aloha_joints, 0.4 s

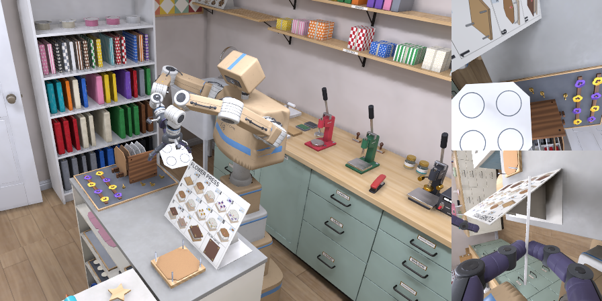R joints 113 44 -108 109 -26 30 -94, 392 -64 1147, -1 82 -58, 0 -58 -82, 0, tips 0 -7 145, 0 7 146. L joints 127 8 -115 68 -71 47 -25, 462 102 1155, 1 -24 -97, 100 0 1, 126, tips 0 96 131, 0 -96 133. Torso joints 549. Base. Camera 1018 1547 2031, -44 -76 -48, -88 48 5
[2.210, 0.132, -2.006, 1.181, -1.231, 0.814, -0.442, 1.00, 0.000, 0.096, 0.131, 0.000, -0.096, 0.133, 1.969, 0.775, -1.886, 1.909, -0.446, 0.522, -1.632, 0.00, 0.000, -0.007, 0.145, 0.000, 0.007, 0.146, 0.549, 0.000, 0.000, 0.000]

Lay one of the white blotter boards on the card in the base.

[2.212, 0.062, -1.779, 1.359, -1.240, 0.701, -0.137, 1.00, 0.000, 0.096, 0.131, 0.000, -0.097, 0.132, 1.966, 0.778, -1.885, 1.915, -0.442, 0.507, -1.633, 0.00, 0.000, 0.007, 0.138, 0.000, -0.015, 0.134, 0.549, 0.000, 0.000, 0.000]
